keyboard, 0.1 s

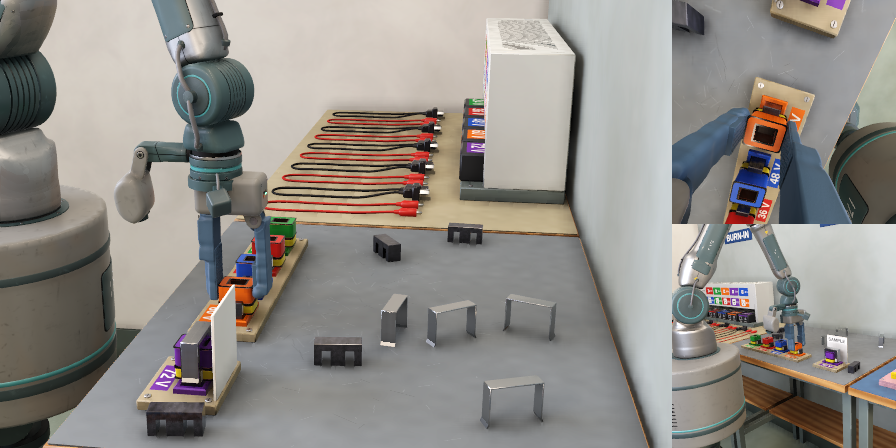R -143 432 1126, 1 100 -1, -99 1 14, 43. Camera 481, 0 29 96, 100 0 0

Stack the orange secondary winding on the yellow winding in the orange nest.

> s1 z10
